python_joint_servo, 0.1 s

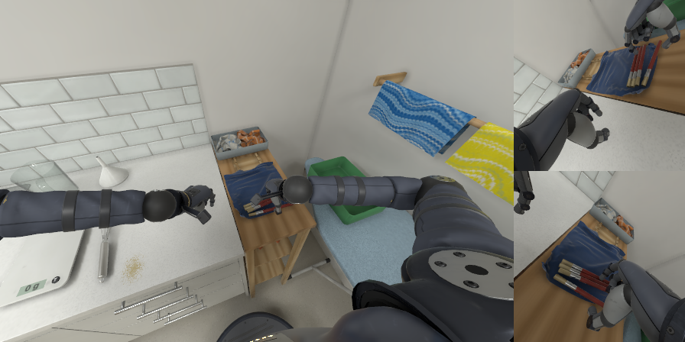R joints 48 58 -72 128 27 -77 75, 458 -210 963, 0 0 -100, 100 -6 0, 39, tips 16 11 116, 15 87 123, 7 43 74, -10 40 66, -21 39 60. L joints 95 29 -122 112 36 -38 75, 499 12 978, 6 -6 -100, -76 65 -9, 15, tips 15 -26 124, 15 -68 125, 6 -43 74, -10 -40 66, -21 -39 59. Torso joints 797. Base. Head -20 46. Camera 126 -28 1510, 66 -24 -72, -34 -94 0
right.servo_j([0.846, 1.018, -1.262, 2.240, 0.469, -1.351, 1.308])
right.gripper.move(0.039)
right.move_thumb(0.016, 0.011, 0.116)
right.move_index(0.015, 0.087, 0.123)
right.move_middle(0.007, 0.043, 0.074)
right.move_ring(-0.010, 0.040, 0.066)
right.move_little(-0.021, 0.039, 0.060)
left.servo_j([1.663, 0.506, -2.122, 1.954, 0.625, -0.665, 1.316])
left.gripper.move(0.015)
left.move_thumb(0.015, -0.026, 0.124)
left.move_index(0.015, -0.068, 0.125)
left.move_middle(0.006, -0.043, 0.074)
left.move_ring(-0.010, -0.040, 0.066)
left.move_little(-0.021, -0.039, 0.059)
torso.move(0.797)
base.move(0.000, 0.000, 0.000)
head.move(-0.350, 0.797)

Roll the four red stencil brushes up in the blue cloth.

right.servo_j([0.840, 1.016, -1.264, 2.234, 0.462, -1.345, 1.309])
right.gripper.move(0.025)
right.move_thumb(0.016, 0.022, 0.107)
right.move_index(0.016, 0.077, 0.108)
right.move_ring(-0.010, 0.040, 0.065)
right.move_little(-0.022, 0.039, 0.059)
left.gripper.move(0.014)
left.move_index(0.015, -0.067, 0.125)
left.move_middle(0.006, -0.044, 0.074)
left.move_little(-0.022, -0.039, 0.059)
